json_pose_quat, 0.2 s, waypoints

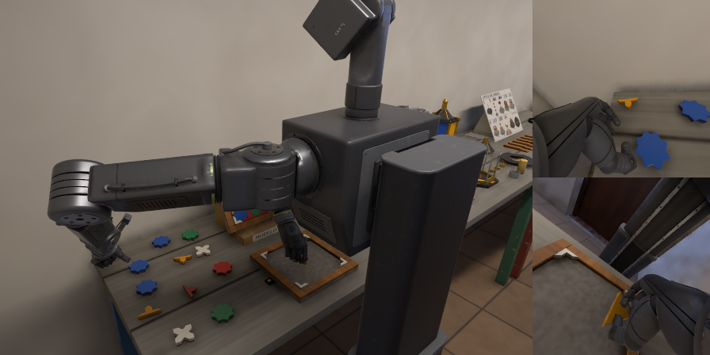R 244 -24 51, 0 0 -100, -99 17 0, 6, tips 14 25 90, 15 50 92, 5 38 53, -8 34 48, -18 34 44. L 544 378 53, 10 -50 -86, -88 -45 16, 17, tips 14 -19 91, 14 -60 92, 5 -36 62, -8 -34 55, -18 -33 50. Base. Camera -377 552 695, 73 -55 -41, -60 -80 0
{"right": {"position": [0.244, -0.024, 0.051], "rotation": [0.000, -0.644, 0.765, -0.002], "gripper": 0.006, "thumb": [0.014, 0.025, 0.090], "index": [0.015, 0.050, 0.092], "middle": [0.005, 0.038, 0.053], "ring": [-0.008, 0.034, 0.048], "little": [-0.018, 0.034, 0.044]}, "left": {"position": [0.544, 0.378, 0.053], "rotation": [0.200, 0.834, -0.484, 0.175], "gripper": 0.017, "thumb": [0.014, -0.019, 0.091], "index": [0.014, -0.060, 0.092], "middle": [0.005, -0.036, 0.062], "ring": [-0.008, -0.034, 0.055], "little": [-0.018, -0.033, 0.050]}, "base": [0.000, 0.000, 0.000]}

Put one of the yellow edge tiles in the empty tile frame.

{"right": {"position": [0.242, -0.040, 0.050], "rotation": [-0.002, -0.641, 0.768, -0.002], "gripper": 0.000, "thumb": [0.015, 0.032, 0.088], "index": [0.016, 0.044, 0.088], "middle": [0.005, 0.037, 0.053]}, "left": {"position": [0.539, 0.376, 0.053], "rotation": [0.208, 0.820, -0.506, 0.167], "thumb": [0.014, -0.019, 0.090], "middle": [0.005, -0.036, 0.063], "little": [-0.017, -0.033, 0.049]}, "base": [0.001, 0.000, 0.000]}
